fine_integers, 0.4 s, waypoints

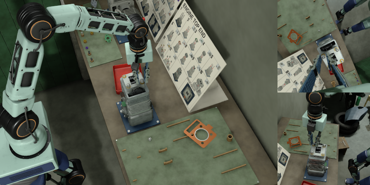R 498 117 255, 0 0 -100, -98 20 0, 21. Base. Camera 258 -830 1469, 14 58 -80, 95 -31 -7
49799,11726,25549,-19836,24319,3,2121,0,0,0

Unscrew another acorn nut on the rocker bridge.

49817,11739,25547,-16076,26950,-1,26,2,1,0
